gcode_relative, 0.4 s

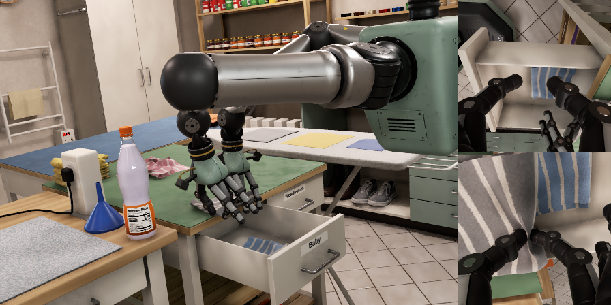R 530 157 885, 0 9 -100, -99 16 1, 0, tips 0 -16 144, 23 77 145, 0 1 145, -23 78 145. L 425 326 933, -1 -18 -98, 100 -4 0, 26, tips 0 23 145, 23 -103 129, 0 -21 146, -23 -103 129. Base. Camera -382 1098 1347, 68 -70 -24, -73 -67 -10

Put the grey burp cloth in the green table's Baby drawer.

T1 G91 G1 X-31.5 Y-4.5 Z-15.7 A-1.4 B-0.4 C4.4 S0.0
T2 G91 G1 X0.0 Y0.0 Z0.0 A0.0 B0.0 C0.0 S26.4
